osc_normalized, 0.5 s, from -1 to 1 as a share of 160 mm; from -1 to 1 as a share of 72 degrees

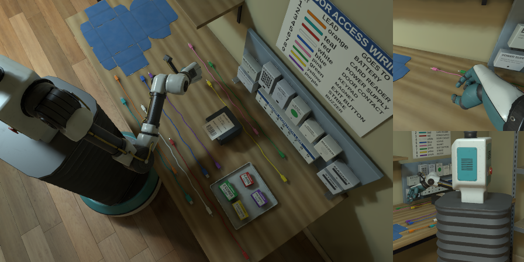R 487 -322 94, 28 51 -82, 87 -49 -1, 9, tips 15 29 124, 15 64 125, 6 44 75, -10 40 66, -22 39 60. Base. Camera -100 -755 1216, 29 21 -93, 48 -87 -5

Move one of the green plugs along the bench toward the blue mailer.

[0.608, -0.306, -0.162, -0.002, 0.001, 0.004, 0.79, 0.000, 0.000, 0.000, 0.000, 0.000, 0.000, 0.000, 0.000, 0.000, 0.000, 0.000, 0.000, 0.000, 0.000, 0.000, 0.000, 0.000, 0.000]
